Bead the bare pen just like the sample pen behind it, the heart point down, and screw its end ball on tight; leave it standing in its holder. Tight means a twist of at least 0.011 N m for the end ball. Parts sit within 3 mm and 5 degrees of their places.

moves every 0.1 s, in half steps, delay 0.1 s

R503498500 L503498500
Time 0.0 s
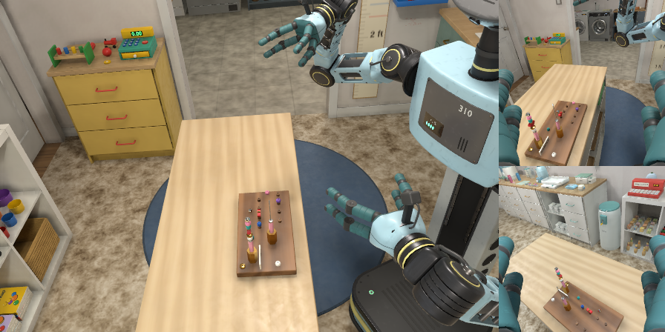C541 R511615486426526438440516578112t519434631i519566631m481566631r481434631e552668556 L541635378473510596596508526112t519566631i519434631m481434631r481566631e615673346

B504502500
B514509500
B527517500
B539524500
B546528500
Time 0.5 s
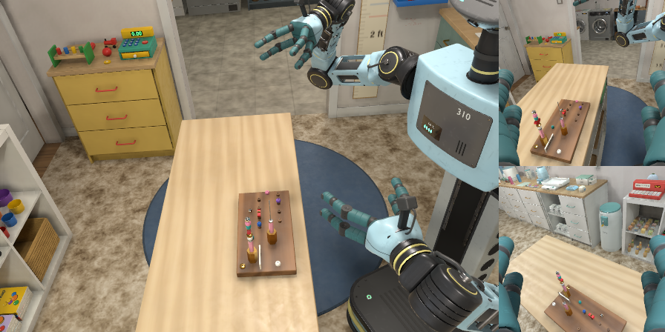C541 R507615480426526438440516578112t519434631i519566631m481566631r481434631e548668551 L537634372473511596596509526112t519566631i519434631m481434631r481566631e611673341

B548530500
R501500501 L501500501 B544527500
B535522499
B523514499
B510506500
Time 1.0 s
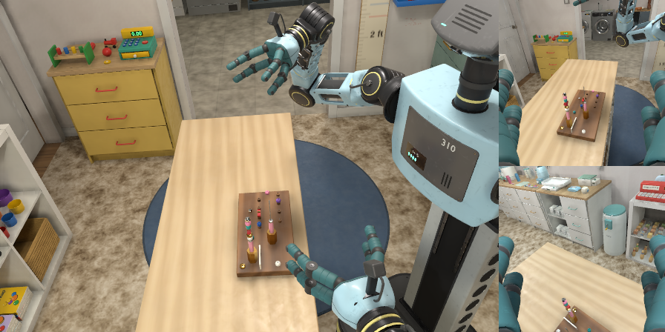C541 R491615455426527438440516578112t519434631i519566631m481566631r481434631e532668527 L520635348473510596596508526112t519566631i519434631m481434631r481566631e595673317

hold
hold
hold
hold
hold
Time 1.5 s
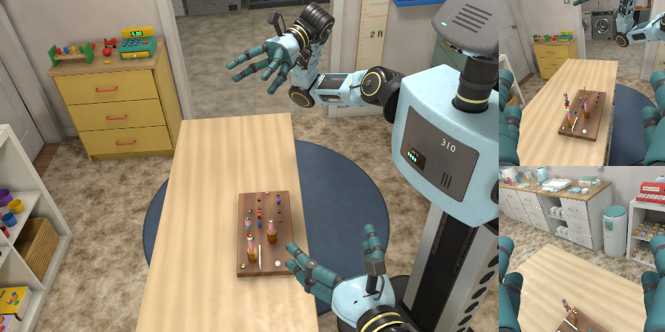C541 R491615456426526438440516578112t519434631i519566631m481566631r481434631e532668527 L521635349473510596596508526112t519566631i519434631m481434631r481566631e594673317

hold
hold
hold
hold
hold
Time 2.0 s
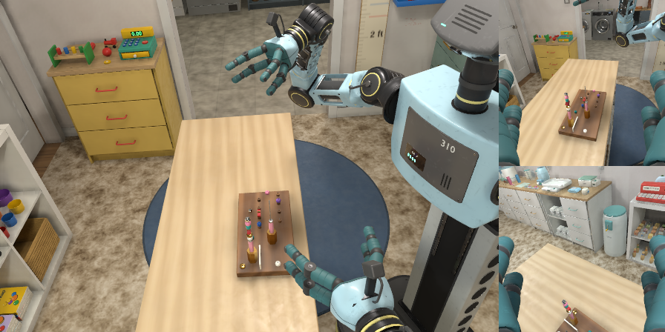C541 R491615456426526438440516578112t519434631i519566631m481566631r481434631e532668527 L521635349473510596596508526112t519566631i519434631m481434631r481566631e594673317

hold
R504498499
R509496489493496496500
R515492472483488491500e500500503
R524488453469480482500e500500500
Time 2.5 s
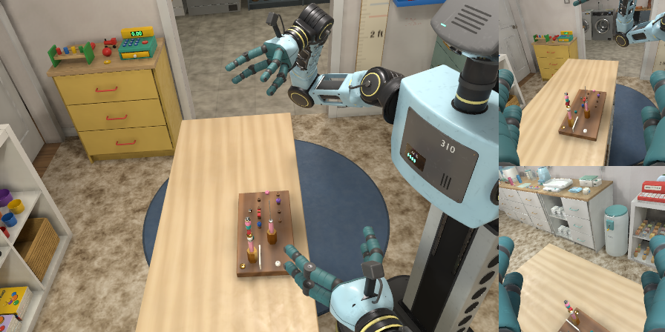C541 R492615455427526437439518577112t519434631i519566631m481566631r481434631e532668527 L520635349473510596596508526112t519566631i519434631m481434631r481566631e594673317

R536482433455470473500e501502501
R550474419442462459500e499500499
R564462411429452443500e499500499
R577450410418444423500e499500499
R587434417409438404500e497500497
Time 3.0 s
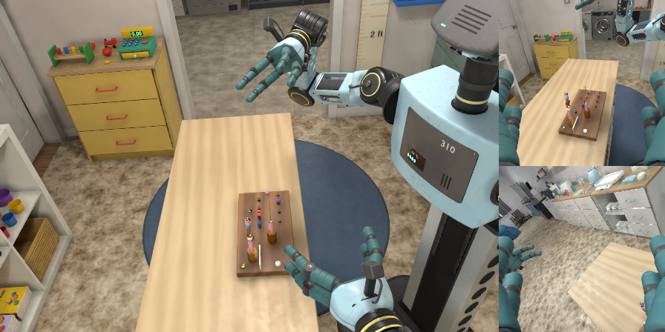C541 R503609437456511411437567539112t519434631i519566631m481566631r481434631e531666527 L520635348473510596596508526112t519566631i519434631m481434631r481566631e594673317

R585418433404430382500e497502497
R575400457400424360500e497502497
R548388484398416340500e497502494
R510382513397410325500e497504497
R458388537394404311500e496506496
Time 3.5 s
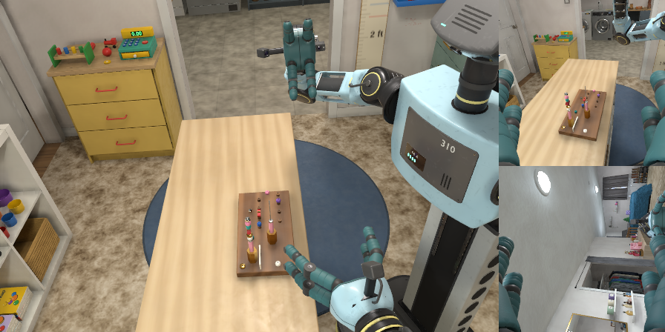C541 R517589427495469405519593469112t519434631i519566631m481566631r481434631e531665528 L520635348473510596596508526112t519566631i519434631m481434631r481566631e594673317

R405410551392396299500e486512480
R362450549385384289500e474526461
R334506520380374286500e459540434
R332564472378370288500e448542414
R352620414382376292500e443536397
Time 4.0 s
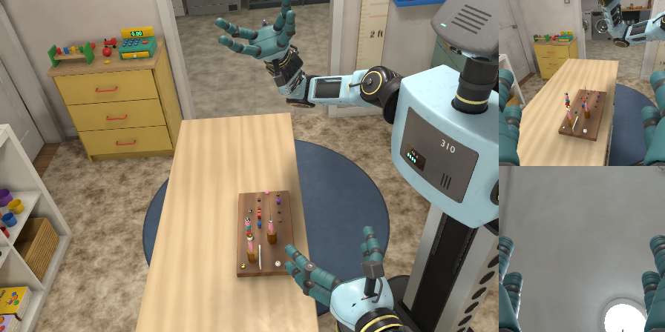C541 R489577435461424447581445520112t519434631i519566631m481566631r481434631e526670519 L520635349473510596596508526112t519566631i519434631m481434631r481566631e594673317

R389668366392390296500e445522392
R430706343409416302500e449508397
R471730348430446313500e457494408
R509736376455474328500e464486424
R533726413474496348500e472480436
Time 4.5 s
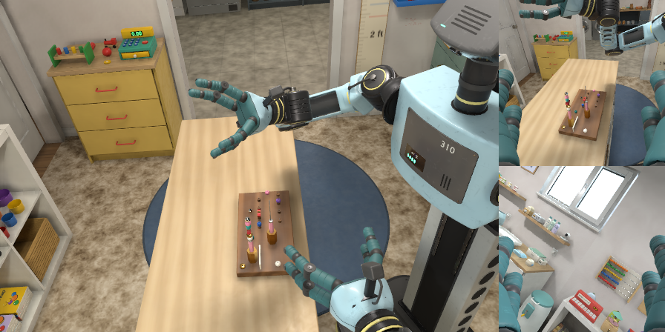C541 R472615408419477446462451578112t519434631i519566631m481566631r481434631e517673502 L520635348473510596596508526112t519566631i519434631m481434631r481566631e595673317

R549704453491514371500e477480447
R553674486503524393500e481480457
R551642510511530415500e484482468
R545610524514528434500e488484476
R536580526515526452500e491488479
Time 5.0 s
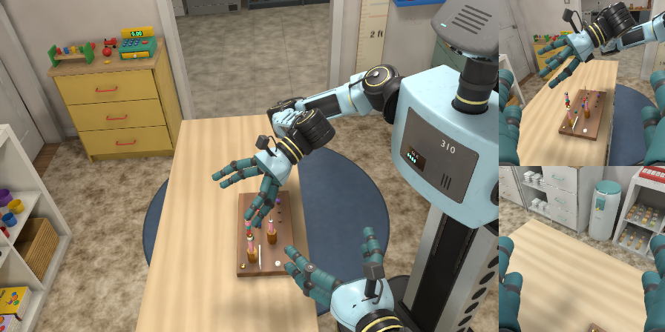C541 R482659402423548458452498587112t519434631i519566631m481566631r481434631e513669491 L521635348473510596596508526112t519566631i519434631m481434631r481566631e595673317

R526552525512520466500e493492484
R515528516508512482500e496494490
hold
hold
hold
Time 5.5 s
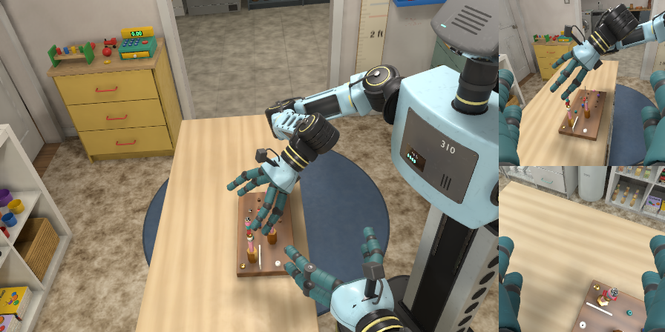C541 R485666405428561468460500591112t519434631i519566631m481566631r481434631e512668489 L520635348473510596596508526112t519566631i519434631m481434631r481566631e595673317

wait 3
R503498503
hold
hold
R503498503
hold
hold
R509510497t500509500i500491500m500490500r500509500
R514520492t500512500i500488500m500488500r500512500
R520528489t500511500i500488500m500489500r500511500
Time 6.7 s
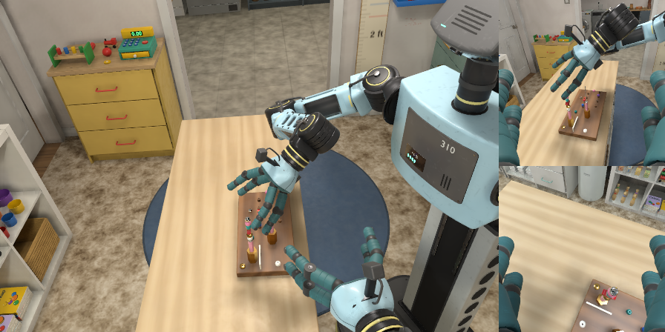C541 R486667405428561468459500591107t519439632i519562632m481562632r481438632e512669489 L520635348473510596596508526112t519566631i519434631m481434631r481566631e595673317

R522530488t500511500i500489500m500489500r500511500
R522530488501500499500t500511500i500489500m500489500r500511500
R520530489t500511500i500489500m500489500r500511500
R520530489t500511500i500489500m500489500r500511500
R520532489t500511500i500489500m500489500r500511500
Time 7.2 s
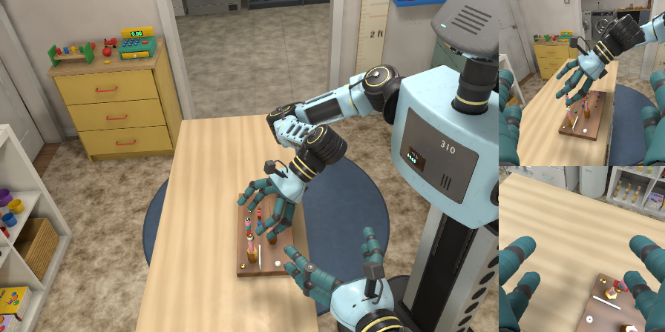C541 R490673402428562468460500591076t519455631i519547632m481547632r481453632e513671487 L521635348473510596596508526112t519566631i519434631m481434631r481566631e595673317

R521532491t500511500i500489500m500489500r500511500
R520532492t500512500i500489500m500489500r500511500e506510497
R520532495t500512500i500489500m500489500r500511500
R518534496t500512500i500488500m500488500r500512500
R517534498499500499500t500506499i500488499m500488499r500512499
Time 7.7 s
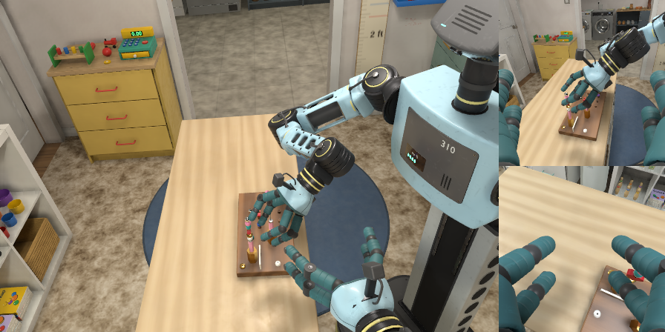C541 R494680400428562469460499591044t519472632i519532632m481532632r481468632e514674485 L521635348473510596596508526112t519566631i519434631m481434631r481566631e595673317

R518534499t500505499i500494499m500494499r500506499
R517534500e514526503
R517534503t500507499i500493498m500493498r500507498e521536502
R515536507t500501500i500498500m500498500r500502500e528544506
R514536509t500504499i500491498m500491498r500509498e532546508
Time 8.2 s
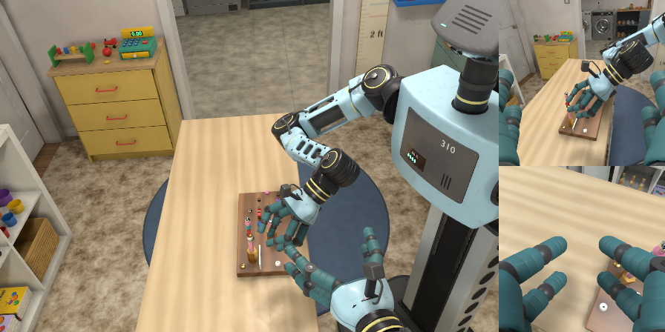C541 R498688399428562468460500591022t519482630i519520630m481520630r481480630e518681486 L521635348473510596596508526112t519566631i519434631m481434631r481566631e595673317

R512536513t500497501i500501501m500501501r500499501e535544511
R511534514e536542512
R510534516e538540517
R509534519e541538517
R508534520501500499500e541538519
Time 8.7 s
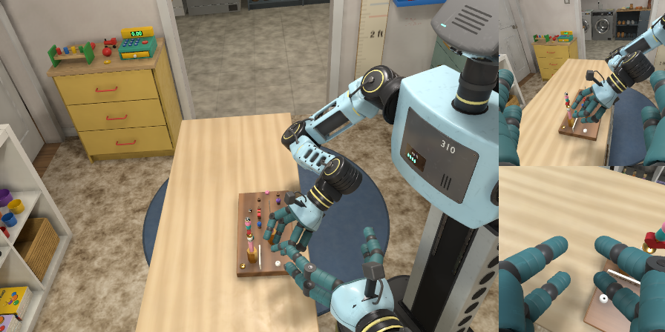C541 R500695401429562468460500591023t519480631i519519631m481519631r481481631e524689489 L521635348473510596596508526112t519566631i519434631m481434631r481566631e595673317

R507534521e540534522
R505532523
R505532523
R506530524e528512529
R506530524e535518528
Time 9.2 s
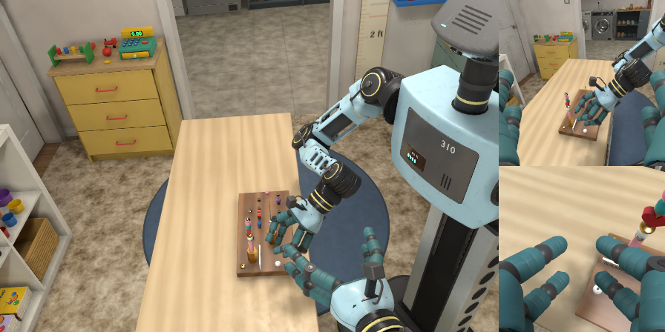C541 R501704406429563469459500591024t519480631i519520631m481520631r481480631e533695495 L521635348473510596596508526112t519566631i519434631m481434631r481566631e594673317

R506530524
R504532524
R502532523
R502530520
R502522514
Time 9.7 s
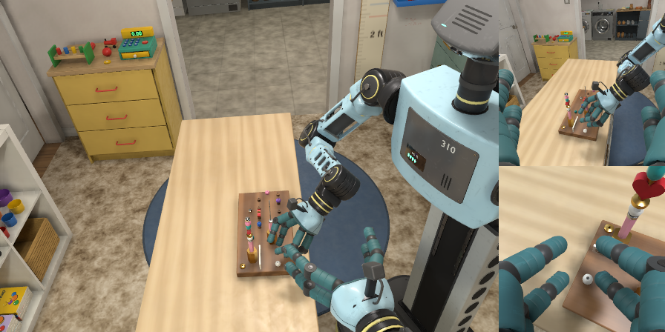C541 R501710410429563469459500591024t519480631i519520631m481520631r481480631e538697501 L521635348473510596596508526112t519566631i519434631m481434631r481566631e594673317

hold
hold
hold
hold
R494516500
R489534497
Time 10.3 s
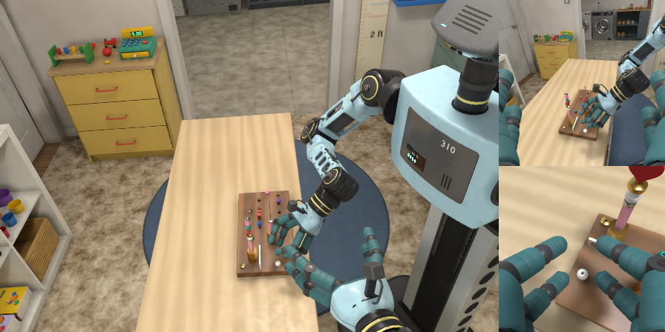C541 R502713412429563469460500591024t519480631i519520631m481520631r481480631e539697503 L520635348473510596596508526112t519566631i519434631m481434631r481566631e594673317

R485550495
R485552495e526516498
R487546495
R489536497
R496522498
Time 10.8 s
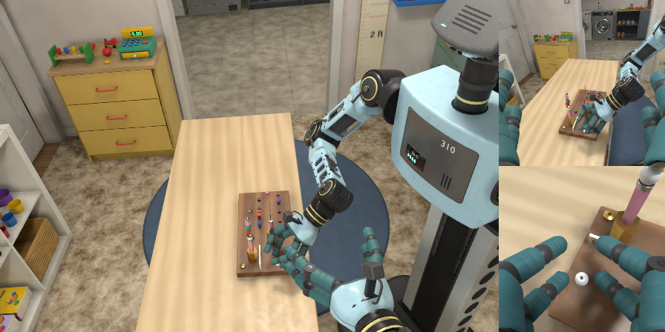C541 R498722410429563469460500591024t519480631i519520631m481520631r481480631e543699503 L520635348473510596596508526112t519566631i519434631m481434631r481566631e594673317

hold
hold
hold
R501500501
hold
R500498500
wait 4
Rt500505500i500495500m500495500r500505500
hold
